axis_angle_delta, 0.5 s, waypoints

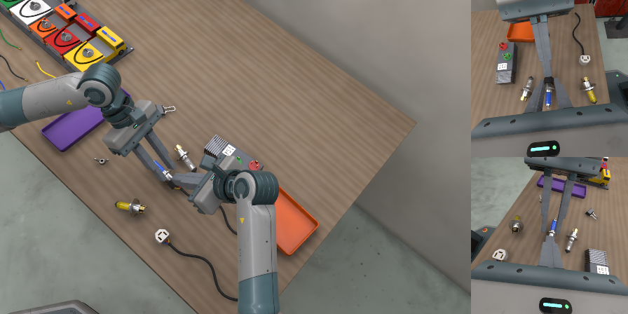R 605 -96 54, 0 71 -71, 100 0 0, 0. L 605 -57 59, 0 -58 -82, -100 0 0, 26. Camera 269 -357 973, 45 18 -88, 53 -84 10

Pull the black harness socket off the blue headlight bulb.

right position: 0.0 0.0 0.0; rotation: 0.28 0.21 0.94 0.1; gripper: 5.3
left position: 0.0 0.0 0.0; rotation: 0.82 0.57 0.00 0.1; gripper: 6.2
